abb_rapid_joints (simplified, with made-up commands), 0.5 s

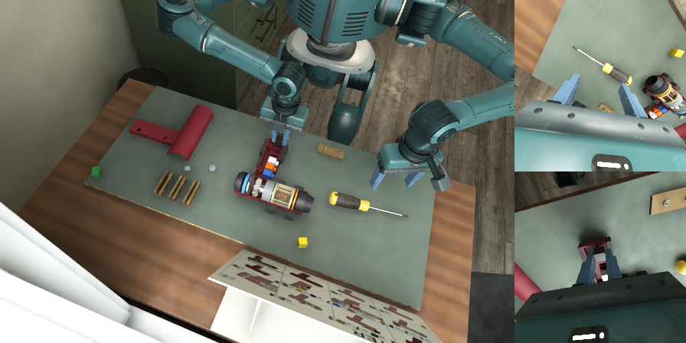R joints 96 21 -101 107 -89 79 -95, 394 -27 71, 3 0 -100, -1 100 0, 19. L joints 97 52 -89 98 -85 95 -108, 477 260 156, 0 0 -100, 44 -90 1, 72. Torso joints 344. Base. Camera 973 99 839, -51 -16 -85, -36 93 3
T_ROB_R: MoveAbsJ [95.5,20.6,-101.5,107.1,-89.4,79.4,-94.6], v10, fine, tool0;
T_ROB_R: g_MoveTo 19.1;
T_ROB_L: MoveAbsJ [96.9,52.3,-89.4,98.0,-85.0,95.1,-107.8], v10, fine, tool0;
T_ROB_L: g_MoveTo 71.5;
Set_torso [344.2];
Set_base [0.0,0.0,0.0];

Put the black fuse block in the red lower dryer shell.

T_ROB_R: MoveAbsJ [94.1,20.4,-102.5,106.8,-91.0,78.3,-94.4], v30, fine, tool0;
T_ROB_R: g_MoveTo 15.3;
Set_base [0.0,0.2,0.0];
